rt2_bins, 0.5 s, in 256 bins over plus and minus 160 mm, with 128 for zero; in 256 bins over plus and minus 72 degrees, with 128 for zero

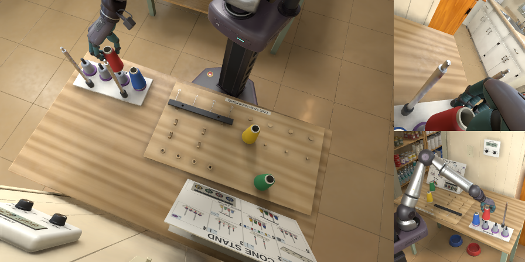R 553 -217 193, 0 1 -100, 96 -29 0, 37, tips 15 20 124, 21 73 126, 4 73 125, -12 67 122, -27 69 109. Base. Camera 764 361 871, -27 -20 -94, -65 76 2

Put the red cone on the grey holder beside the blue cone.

0 129 127 108 128 128 128 195 128 128 128 128 128 128 128 128 128 128 128 128 128 128 128 128 128 128
